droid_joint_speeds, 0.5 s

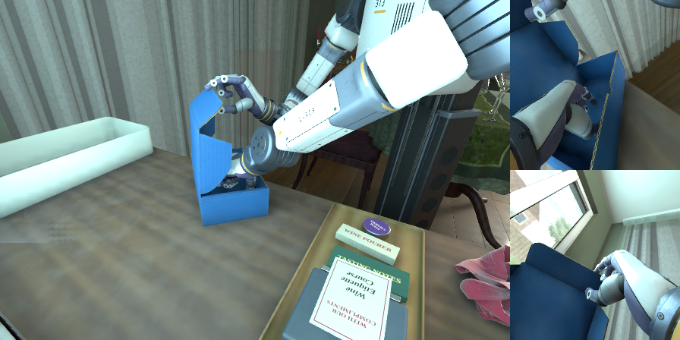R joints 18 26 -57 109 -93 -52 107, 549 -38 961, 98 17 -12, 12 1 99, 17, tips 15 27 124, 15 73 125, 6 44 80, -10 41 65, -22 39 59. L joints 87 33 -129 96 61 -2 31, 510 40 752, -1 -23 -97, -52 83 -19, 24, tips 15 -20 124, 15 -74 125, 6 -43 74, -10 -40 66, -21 -39 60. Torso joints 654. Camera 632 576 1099, -26 -84 -47, -96 29 2

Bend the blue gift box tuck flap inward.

[-0.08, 0.01, 0.04, 0.20, 0.18, 0.03, -0.24, 0.85, 0.000, 0.000, 0.000, 0.000, -0.008, 0.000, 0.000, -0.001, -0.010, 0.000, -0.002, 0.003, 0.000, 0.000, 0.000, 0.00, 0.00, 0.00, 0.00, 0.00, 0.00, 0.00, 0.69, 0.002, 0.002, 0.001, 0.000, 0.000, 0.000, 0.000, 0.000, 0.000, 0.000, 0.000, 0.000, 0.000, 0.000, 0.000, 0.000]
